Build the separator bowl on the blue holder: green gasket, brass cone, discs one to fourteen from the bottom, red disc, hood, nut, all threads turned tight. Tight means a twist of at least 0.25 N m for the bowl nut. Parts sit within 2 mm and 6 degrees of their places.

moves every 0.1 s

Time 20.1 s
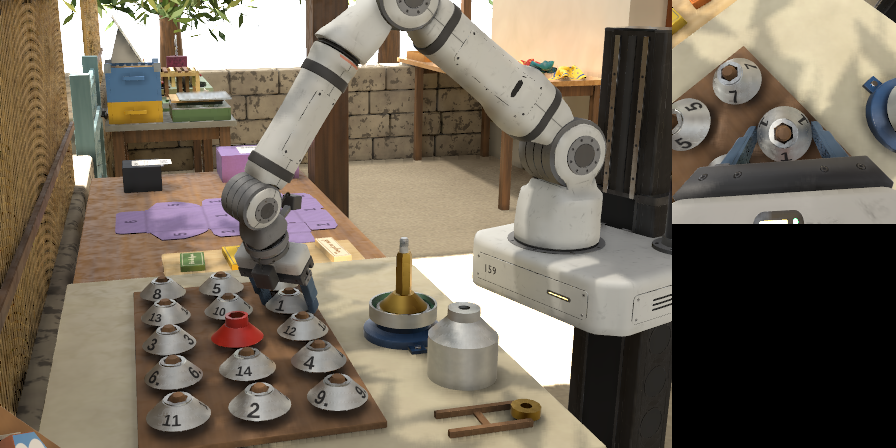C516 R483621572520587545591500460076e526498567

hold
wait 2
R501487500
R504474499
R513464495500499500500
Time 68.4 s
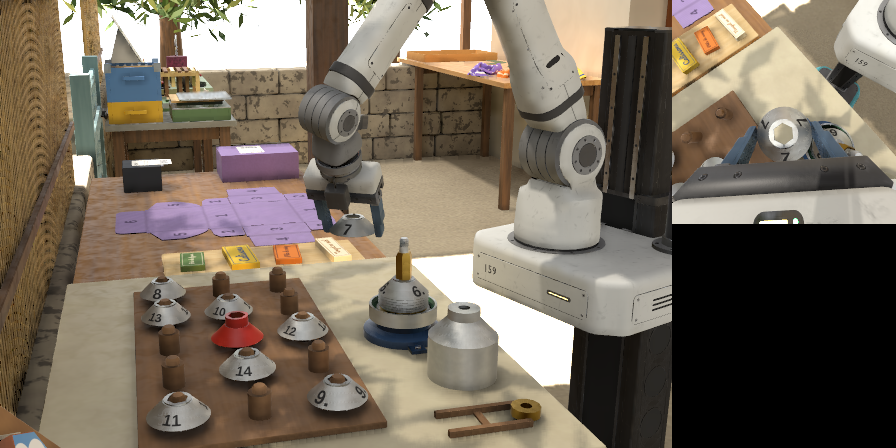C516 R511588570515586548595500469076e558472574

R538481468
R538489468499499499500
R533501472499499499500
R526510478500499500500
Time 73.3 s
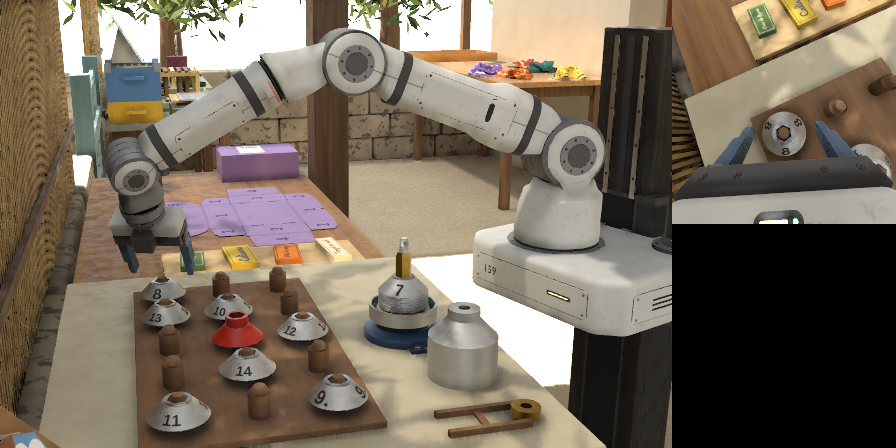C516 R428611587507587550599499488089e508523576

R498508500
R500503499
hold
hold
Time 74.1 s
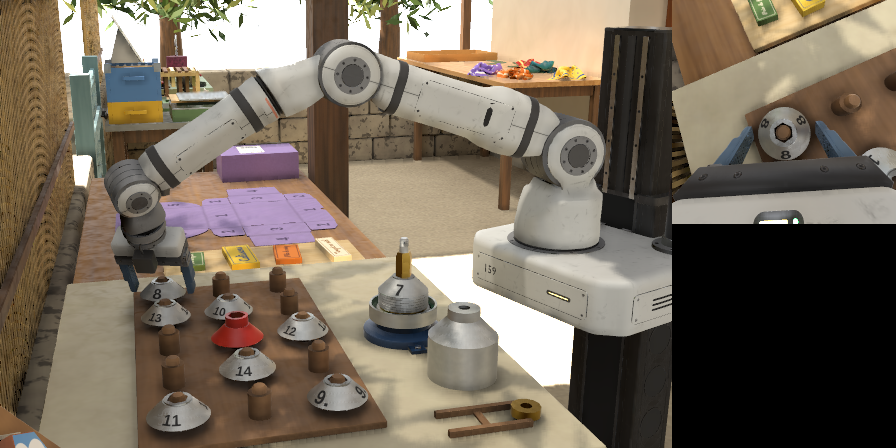C516 R428620587505586550599500490089e506527575

R500508501
hold
hold
R500499500500500500477
hold
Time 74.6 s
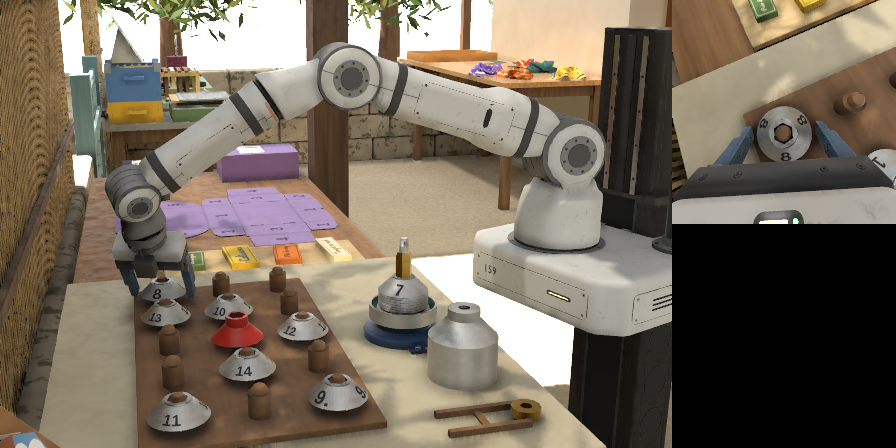C516 R428621587505587550599500490089e506528575

hold
hold
hold
hold
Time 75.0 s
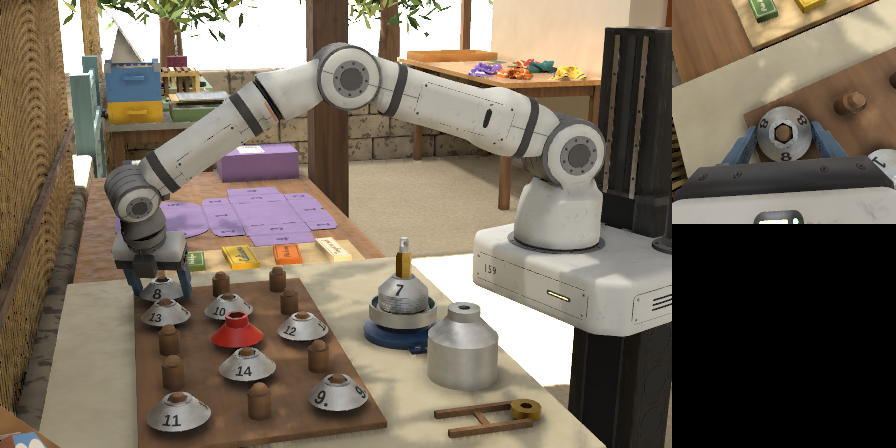C516 R428621587505587550599500490076e506528576

hold
hold
R500487500
R503474499
R517468495
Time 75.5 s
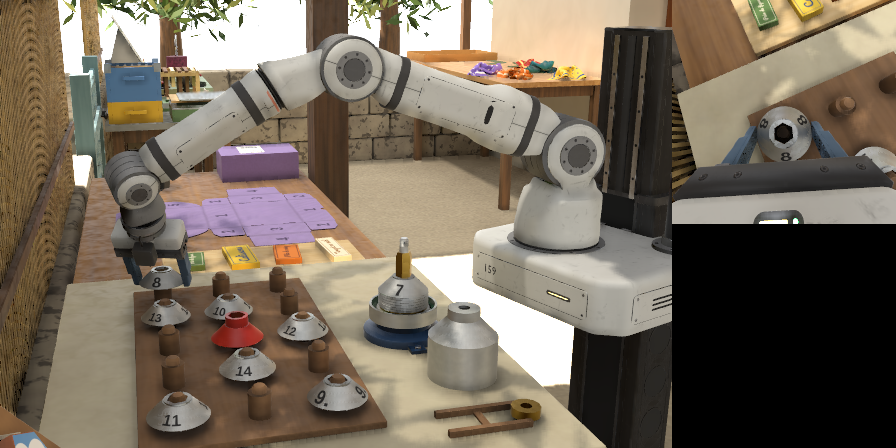C516 R429614587505587550599500490076e507525576

R534471490500502500500
R544476486500503500500
R549481485500503500500
R550484485500503499500
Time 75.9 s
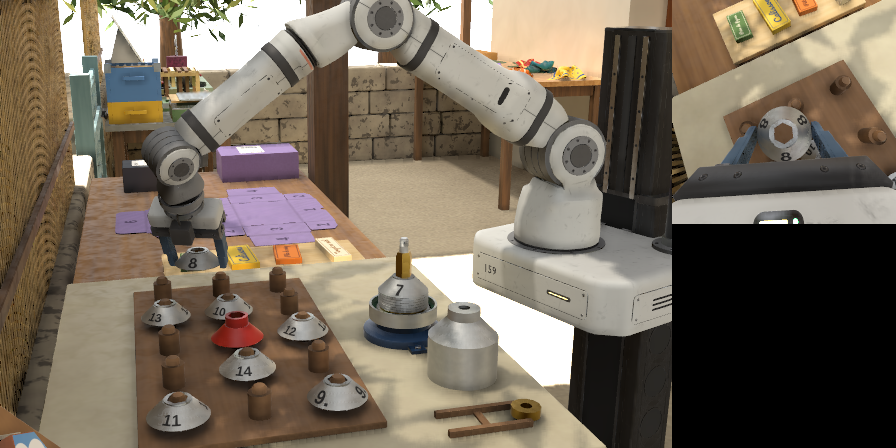C516 R447605581506587550599501487076e518506574

R551483484500503499500
R551483484500503499500
R551483484500503499500
R551484485500504499500
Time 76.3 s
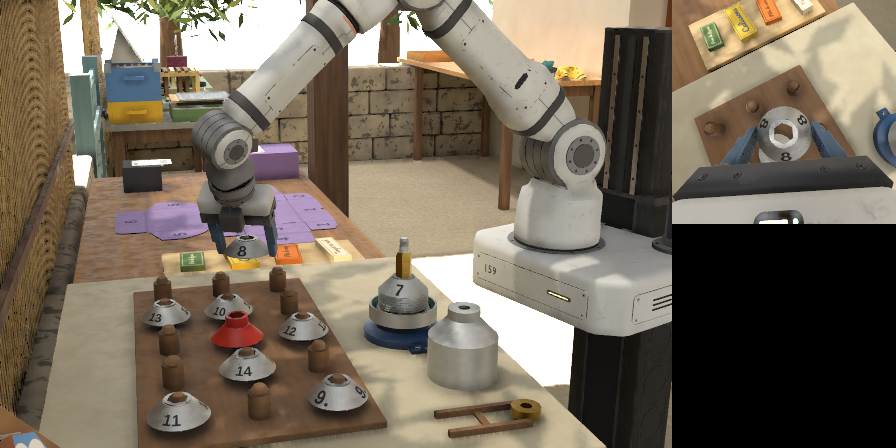C516 R469598574508587549599500483076e531491571

R550484484
R550484484500503499500
R551483484500503499500
R551483484500504500500
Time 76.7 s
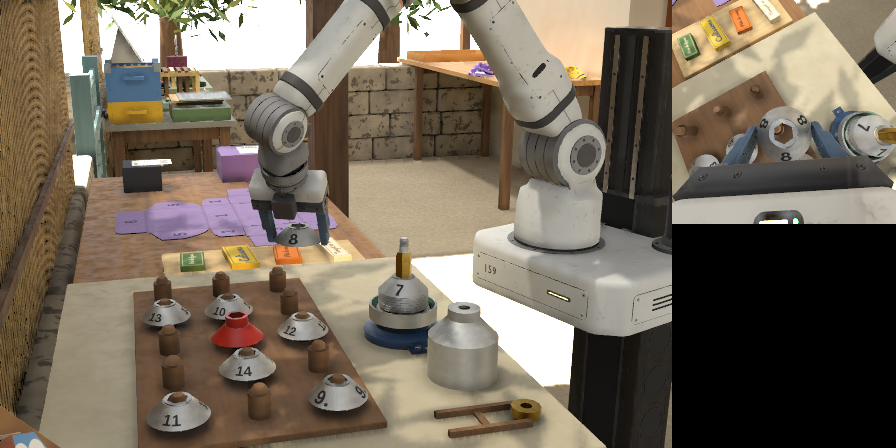C516 R490591567510586549598500479076e545481570

R550483484
R550484484500503499500
R551485484500503499500
R551489484500504499500
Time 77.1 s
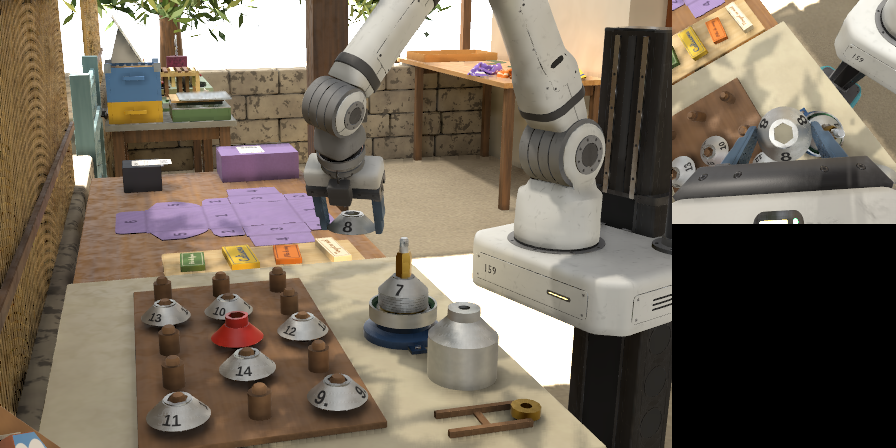C516 R511585561512586549597501475076e560472571

R550494484
R543503486500503499500
R534511489
R519514493
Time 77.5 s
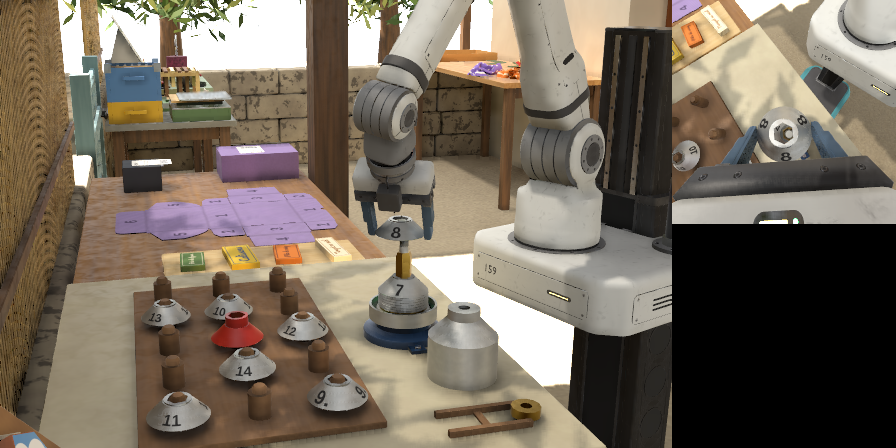C516 R528587555514586549596500472076e568469570

R506512497
R500507499499501500500
hold
hold
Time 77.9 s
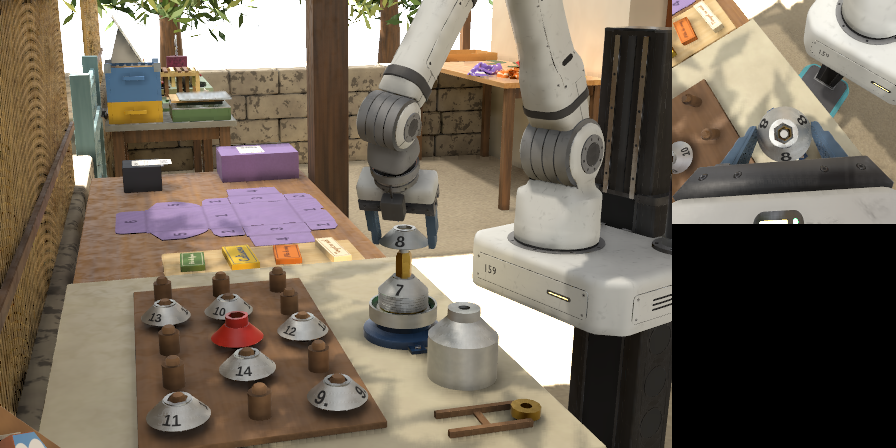C516 R528589555514587548596500471076e567470569

R500509500
R499518500
R499521499
R500519500
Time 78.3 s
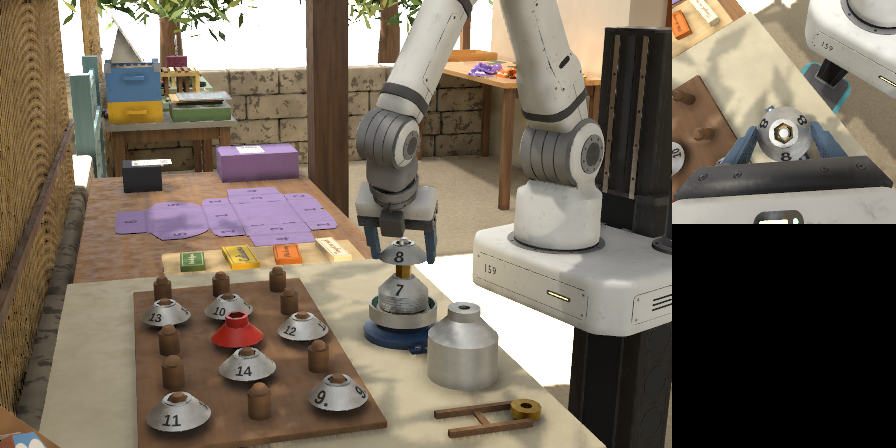C516 R528596555514587548596500471076e564472566

R501515500
R500513500
R500516500
R500519500
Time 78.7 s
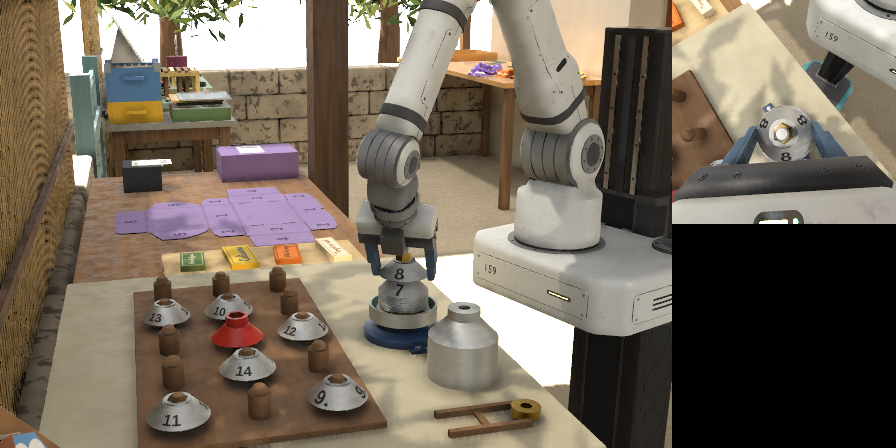C516 R528603555514587548596500471076e560475562

R500515500
R500510500500500500513
hold
hold
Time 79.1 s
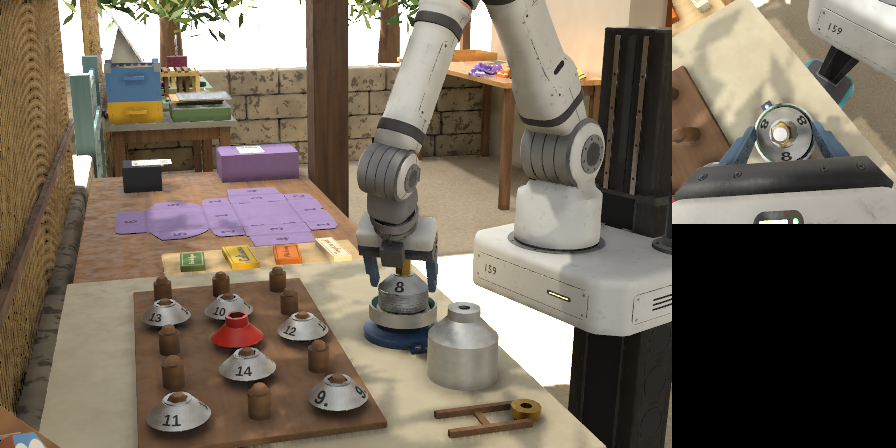C516 R528607555514587548596500472084e558477560

hold
R500500500
hold
hold
R499489498
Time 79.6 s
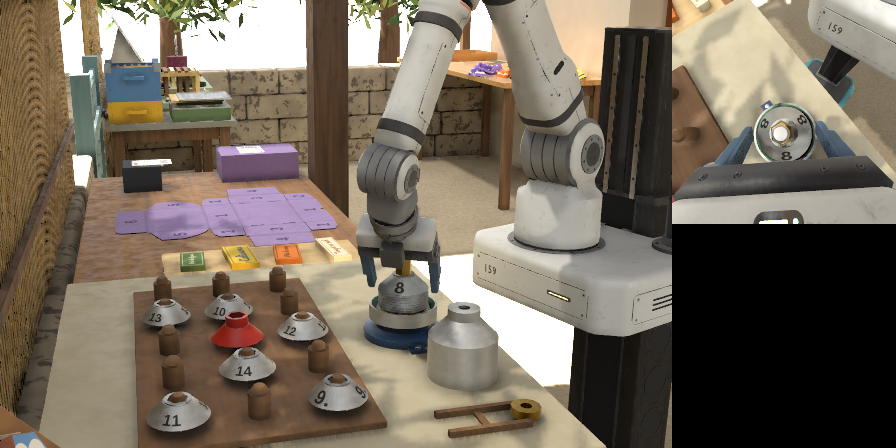C516 R528607555514587548596500472089e557478560

R497479492500501500500
R491485475500505500500
R484499459500508500500
R479507449500510499500
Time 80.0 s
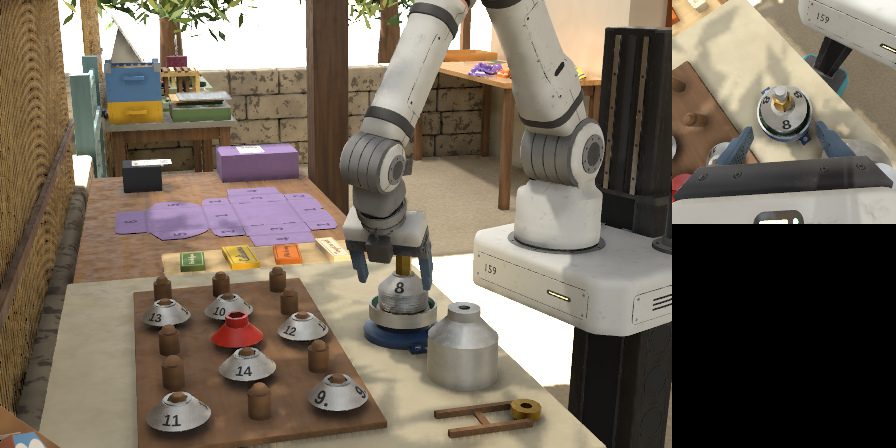C516 R523602542518587547593500464089e557479557

R480508449500510499500
R481507450500510500500
R481508450500510500500
R480508449500509500500
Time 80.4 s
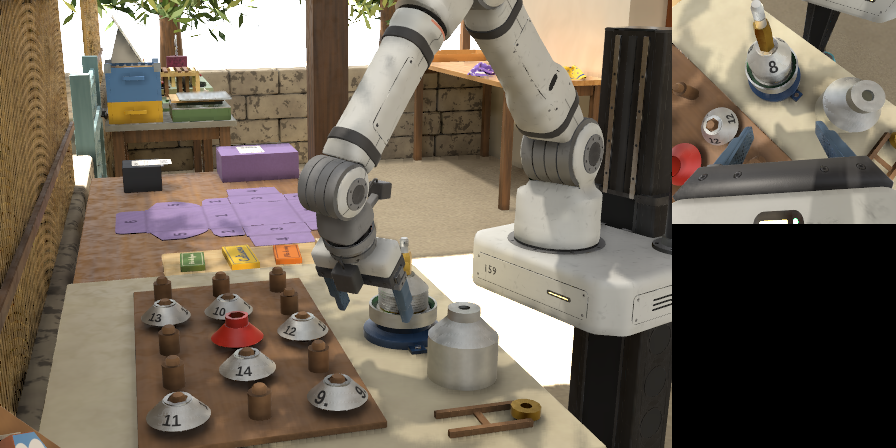C516 R514605521525586544587500450089e549490546

R480508450499509500500
R480508450499510500500
R481508451500510500500
R483508456500508500500
